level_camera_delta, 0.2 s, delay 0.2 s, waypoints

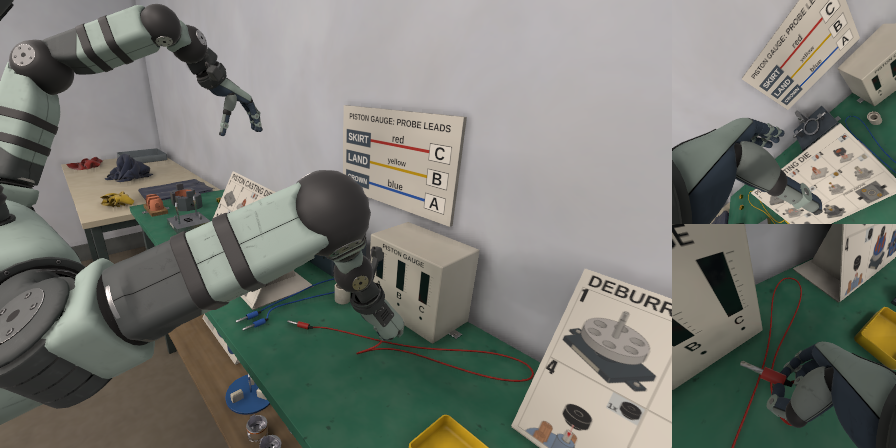R 100 497 647, -7 76 64, 76 46 -46, 2, tips 14 28 90, 15 48 92, 5 38 52, -9 36 47. L -223 120 885, 0 100 0, -68 0 -74, 81, tips 13 10 103, 18 -89 104, 3 -89 105, -11 -90 102. Base. Camera 570, 0 38 93, 100 0 0

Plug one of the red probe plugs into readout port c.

R530526510497536510498t502511496i503487492m500500500r500500501 L499500500500500500500
